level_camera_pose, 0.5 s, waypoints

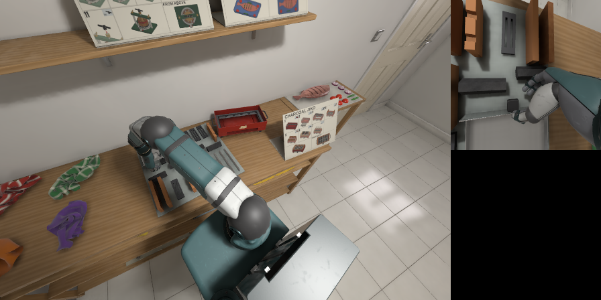R -388 814 533, 11 79 60, -16 61 -78, 50, tips 15 14 124, 21 79 125, 4 80 125. Base. Head -38 53. Camera 896, 0 80 60, 100 0 0
R403704383511579560484561422050t500500500i500500500m500500500 B500500500 E500500

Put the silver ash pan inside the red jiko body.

R403703390490591541542541419050i501500500
